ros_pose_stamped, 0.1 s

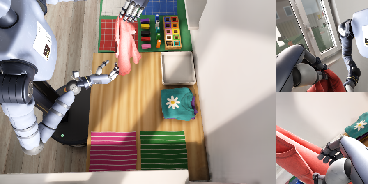R 375 17 1005, 43 90 -10, 90 -44 -1, 30, tips 15 25 124, 21 69 125, 4 69 125, -13 70 122, -28 72 109. L 451 93 1264, -54 -35 -77, 26 80 -54, 0, tips 13 -44 125, 23 -52 126, 2 -52 127, -13 -47 122, -28 -49 109. Base. Camera 487 -534 1985, 2 37 -93, 100 -3 1
right_pose: {position: {x: 0.3753, y: 0.0171, z: 1.0049}, orientation: {x: -0.631, y: -0.392, z: -0.565, w: 0.358}}
right_gripper: {position: 0.0295}
right_thumb: {thumb_x: 0.0151, thumb_y: 0.0247, thumb_z: 0.1240}
right_index: {index_x: 0.0208, index_y: 0.0692, index_z: 0.1254}
right_middle: {middle_x: 0.0037, middle_y: 0.0691, middle_z: 0.1251}
right_ring: {ring_x: -0.0127, ring_y: 0.0699, ring_z: 0.1219}
right_little: {little_x: -0.0278, little_y: 0.0718, little_z: 0.1094}
left_pose: {position: {x: 0.4507, y: 0.0933, z: 1.2645}, orientation: {x: -0.204, y: -0.917, z: 0.243, w: 0.241}}
left_gripper: {position: 0.0000}
left_thumb: {thumb_x: 0.0135, thumb_y: -0.0438, thumb_z: 0.1252}
left_index: {index_x: 0.0230, index_y: -0.0516, index_z: 0.1261}
left_middle: {middle_x: 0.0024, middle_y: -0.0519, middle_z: 0.1270}
left_ring: {ring_x: -0.0126, ring_y: -0.0467, ring_z: 0.1219}
left_little: {little_x: -0.0276, little_y: -0.0492, little_z: 0.1093}
base: {forward: 0.0000, left: 0.0000, turn_left: 0.000}

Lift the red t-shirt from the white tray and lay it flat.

right_pose: {position: {x: 0.3744, y: 0.0166, z: 1.0102}, orientation: {x: -0.654, y: -0.378, z: -0.567, w: 0.329}}
right_thumb: {thumb_x: 0.0152, thumb_y: 0.0245, thumb_z: 0.1241}
right_middle: {middle_x: 0.0037, middle_y: 0.0690, middle_z: 0.1251}
right_little: {little_x: -0.0277, little_y: 0.0720, little_z: 0.1094}
left_pose: {position: {x: 0.4510, y: 0.0932, z: 1.2645}, orientation: {x: -0.205, y: -0.917, z: 0.243, w: 0.241}}
left_thumb: {thumb_x: 0.0195, thumb_y: -0.0805, thumb_z: 0.1072}
left_index: {index_x: 0.0184, index_y: -0.0307, index_z: 0.1163}
left_middle: {middle_x: 0.0050, middle_y: -0.0386, middle_z: 0.1196}
left_little: {little_x: -0.0275, little_y: -0.0499, little_z: 0.1093}
